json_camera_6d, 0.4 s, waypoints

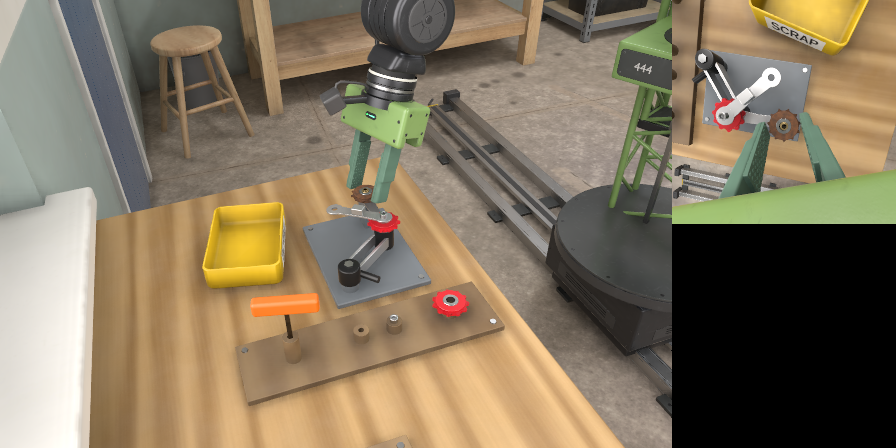R 42 -42 811, -18 89 42, -65 -43 62, 40. Camera 517, -7 -79 -60
{"arm": {"position": [0.042, -0.042, 0.811], "rotation": [-0.734, 0.157, -0.661, -0.654, -0.427, 0.624], "gripper": 0.040}}

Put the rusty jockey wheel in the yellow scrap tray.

{"arm": {"position": [0.041, -0.051, 0.805], "rotation": [-0.733, 0.157, -0.662, -0.656, -0.423, 0.625], "gripper": 0.030}}
